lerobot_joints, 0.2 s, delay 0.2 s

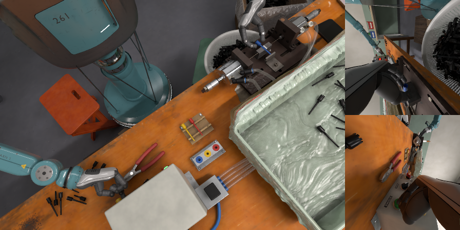R joints 73 44 -95 79 -12 6 19, 640 -182 788, 80 5 -59, -3 100 4, 0, tips 21 44 80, 17 47 124, 6 44 74. L joints -7 44 27 82 102 -70 -145, 429 500 772, 76 5 -64, -3 100 4, 27, tips 15 -26 124, 21 -68 126, 4 -68 125. Torso joints 257. Camera 770 47 1448, -38 5 -93, 51 84 -16
{"right_j1.pos": 72.6, "right_j2.pos": 44.2, "right_j3.pos": -95.4, "right_j4.pos": 78.9, "right_j5.pos": -12.3, "right_j6.pos": 5.8, "right_j7.pos": 19.5, "right_grip.pos": 0, "right_thumb_x.pos": 21.2, "right_thumb_y.pos": 44.2, "right_thumb_z.pos": 80.2, "right_index_x.pos": 17.3, "right_index_y.pos": 47.1, "right_index_z.pos": 124.2, "right_middle_x.pos": 6.0, "right_middle_y.pos": 43.9, "right_middle_z.pos": 74.3, "left_j1.pos": -6.7, "left_j2.pos": 43.6, "left_j3.pos": 27.3, "left_j4.pos": 81.8, "left_j5.pos": 102.0, "left_j6.pos": -69.5, "left_j7.pos": -144.9, "left_grip.pos": 28, "left_thumb_x.pos": 15.2, "left_thumb_y.pos": -26.0, "left_thumb_z.pos": 124.3, "left_index_x.pos": 21.1, "left_index_y.pos": -67.7, "left_index_z.pos": 125.6, "left_middle_x.pos": 4.5, "left_middle_y.pos": -67.9, "left_middle_z.pos": 124.9, "t1.pos": 256.9}

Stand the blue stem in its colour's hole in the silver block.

{"right_j1.pos": 71.6, "right_j2.pos": 46.4, "right_j3.pos": -94.9, "right_j4.pos": 82.8, "right_j5.pos": -12.6, "right_j6.pos": 3.8, "right_j7.pos": 18.9, "right_grip.pos": 0, "right_thumb_x.pos": 21.3, "right_thumb_y.pos": 44.5, "right_thumb_z.pos": 80.3, "right_index_x.pos": 17.2, "right_index_y.pos": 48.4, "right_index_z.pos": 124.4, "right_middle_x.pos": 6.0, "right_middle_y.pos": 43.9, "right_middle_z.pos": 74.2, "left_j1.pos": -3.2, "left_j2.pos": 51.5, "left_j3.pos": 19.3, "left_j4.pos": 81.5, "left_j5.pos": 99.1, "left_j6.pos": -70.8, "left_j7.pos": -128.5, "left_grip.pos": 17, "left_thumb_x.pos": 15.2, "left_thumb_y.pos": -31.2, "left_thumb_z.pos": 124.3, "left_index_x.pos": 21.1, "left_index_y.pos": -60.4, "left_index_z.pos": 125.6, "left_middle_x.pos": 4.5, "left_middle_y.pos": -63.9, "left_middle_z.pos": 124.9, "t1.pos": 256.6}
